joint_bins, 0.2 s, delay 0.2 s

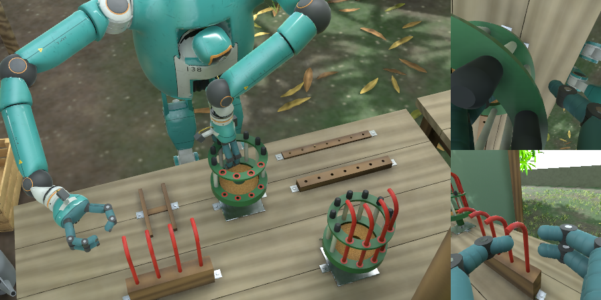R joints 70 80 -86 71 46 39 136, 658 -388 229, 81 58 -9, 59 -81 0, 26, tips 0 -22 130, 12 21 130, -12 21 130. L joints 116 29 -101 90 107 -66 92, 440 -37 150, 0 0 -100, -97 -22 0, 56, tips 0 37 146, 12 -36 146, -12 -36 147. Torso joints 466. Base. Camera 1363 -259 1273, -63 16 -76, 28 96 -4

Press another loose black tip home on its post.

128 129 128 129 128 128 128 52 128 128 128 128 128 128 128 128 128 123 130 127 131 122 131 112 114 128 128 128 128 128 128 128 128 128 128 128 128 128
